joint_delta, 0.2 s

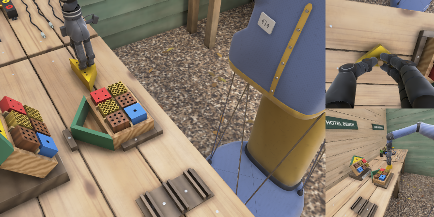R joints 130 65 -131 121 -77 14 51, 612 -442 75, 0 5 -100, 0 100 5, 6, tips 0 -18 177, 15 9 178, -15 12 178. Torso joints 599. Camera 899 483 797, -39 -57 -72, -83 56 1

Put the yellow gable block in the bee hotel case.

R514496496499496511493494t500504499i500499500m500497499
